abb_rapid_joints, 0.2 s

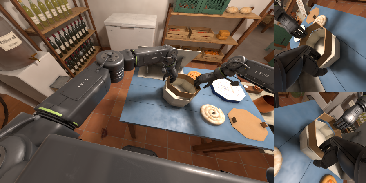R joints 92 52 -107 69 -56 64 96, 571 -327 132, 10 -18 -98, 4 98 -18, 29, tips 12 19 104, 18 60 105, 4 60 105, -10 60 102, -23 62 92. L joints 87 -4 -97 50 -79 63 139, 575 -105 146, 10 28 -96, 0 96 28, 29, tips 13 -19 105, 18 -60 105, 4 -60 105, -10 -60 102, -23 -62 92. Torso joints 758. Base. Camera 127 11 599, 58 11 -81, 18 -98 0
T_ROB_R: MoveAbsJ [91.7,52.5,-107.4,68.9,-56.4,64.4,95.6], vmax, fine, tool0;
T_ROB_R: g_MoveTo 28.7;
T_ROB_R: Set_thumb [12.1,18.8,104.4];
T_ROB_R: Set_index [18.0,60.1,105.3];
T_ROB_R: Set_middle [3.6,60.1,105.0];
T_ROB_R: Set_ring [-10.3,59.6,102.0];
T_ROB_R: Set_little [-23.3,61.9,91.5];
T_ROB_L: MoveAbsJ [87.1,-4.3,-97.0,49.9,-78.7,63.3,138.6], vmax, fine, tool0;
T_ROB_L: g_MoveTo 29.1;
T_ROB_L: Set_thumb [12.9,-18.6,104.6];
T_ROB_L: Set_index [17.6,-60.3,105.2];
T_ROB_L: Set_middle [3.8,-60.3,105.2];
T_ROB_L: Set_ring [-10.1,-59.7,101.9];
T_ROB_L: Set_little [-23.3,-61.9,91.5];
Set_torso [758.2];
Set_base [0.0,0.0,0.0];

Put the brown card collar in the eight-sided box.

T_ROB_R: MoveAbsJ [92.7,53.3,-109.6,70.2,-57.6,61.1,95.3], vmax, fine, tool0;
T_ROB_R: g_MoveTo 13.7;
T_ROB_R: Set_thumb [12.2,18.8,104.4];
T_ROB_R: Set_index [16.8,46.0,101.6];
T_ROB_R: Set_middle [3.6,47.2,100.7];
T_ROB_R: Set_ring [-10.5,53.3,100.6];
T_ROB_R: Set_little [-23.2,61.8,91.5];
T_ROB_L: MoveAbsJ [85.7,-2.2,-96.1,52.9,-83.0,61.1,140.3], vmax, fine, tool0;
T_ROB_L: g_MoveTo 14.3;
T_ROB_L: Set_thumb [13.0,-18.6,104.6];
T_ROB_L: Set_index [17.2,-45.8,101.4];
T_ROB_L: Set_middle [3.5,-46.5,101.1];
T_ROB_L: Set_ring [-9.7,-53.3,100.4];
T_ROB_L: Set_little [-23.2,-61.8,91.5];
Set_base [0.0,0.2,0.0];
